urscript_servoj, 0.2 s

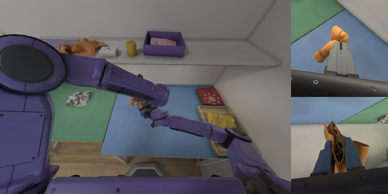R joints 48 37 106 123 -153 -63 71, 499 33 135, 71 53 -47, -60 80 0, 23. L joints 135 -3 53 103 -62 -98 -18, 518 46 241, 64 48 -59, 60 -80 0, 2. Torso joints 708. Base. Head 0 50. Camera 127 0 660, 64 0 -77, 0 -100 0
servoj([0.8326, 0.6484, 1.8563, 2.1426, -2.6775, -1.1004, 1.2465]) # right
rq_move(193) # right
servoj([2.3540, -0.0574, 0.9164, 1.8062, -1.0907, -1.7171, -0.3146]) # left
rq_move(249) # left
set_torso([0.708])
set_base([0.000, 0.000, 0.0000])
set_head([-0.0002, 0.8734])

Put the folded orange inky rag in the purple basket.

rq_move(201) # right
rq_move(255) # left
set_base([0.000, 0.000, 0.0002])
